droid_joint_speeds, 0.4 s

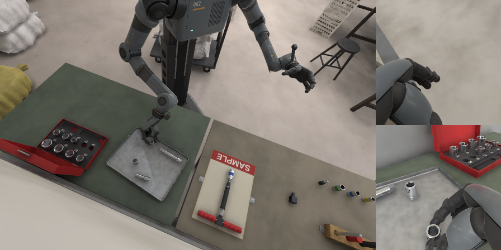R joints -21 27 -15 110 -25 -80 144, 418 -431 36, 56 -11 -82, -31 -95 -8, 8, tips 17 28 124, 25 61 125, 6 44 73, -13 40 65. L joints -6 50 -15 108 8 25 125, 559 233 342, 27 -95 17, -93 -31 -20, 96, tips 17 13 122, 29 -106 123, 6 -107 125, -18 -107 121. Torso joints 735. Base. Camera 767 -516 854, -37 32 -87, 49 87 11

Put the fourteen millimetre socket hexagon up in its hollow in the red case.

[-0.03, 0.06, 0.05, 0.18, 0.08, -0.11, -0.08, 1.00, 0.000, 0.006, -0.003, 0.000, -0.005, -0.002, 0.000, 0.000, -0.006, 0.000, 0.000, -0.006, 0.00, 0.00, 0.00, 0.01, 0.00, 0.00, 0.00, 0.00, 0.000, 0.000, 0.000, 0.000, 0.000, 0.000, 0.000, 0.000, 0.000, 0.000, 0.000, 0.000, -0.001, 0.000, 0.000, 0.000]
